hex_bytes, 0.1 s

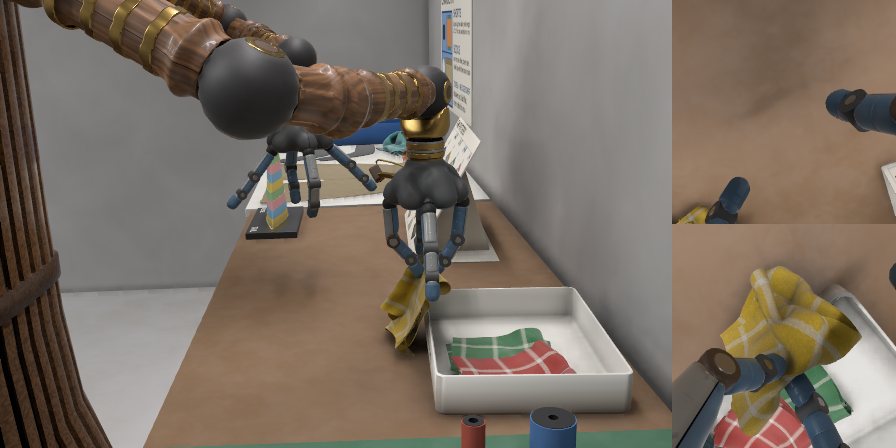R 130 393 1184, 0 100 -1, 100 0 -4, 1, tips 0 -11 178, 116 0 177, 2 10 178, -116 0 177. L -80 348 1501, 0 100 1, -31 -1 95, 99, tips 0 59 179, 143 0 161, 0 -60 179, -146 0 158. Base. Camera 522, -1 26 97, 100 4 0

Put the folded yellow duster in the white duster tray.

809858821800800800FFF8008008008008008008008008008008008008008008008008008007D3800800800800800800800800800800800800800800800
